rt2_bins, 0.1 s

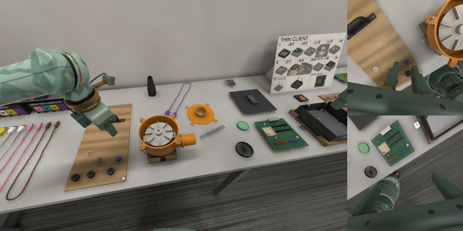R 419 -491 1058, -1 0 -100, -17 -99 0, 110. L 423 203 953, 7 -6 -100, -61 -79 1, 26. Base. Head 0 48. Camera 179 0 1290, 67 0 -74, 0 -100 0

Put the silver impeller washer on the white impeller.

0 128 128 128 128 128 128 0 126 147 125 129 131 127 186 128 128 128 128 128
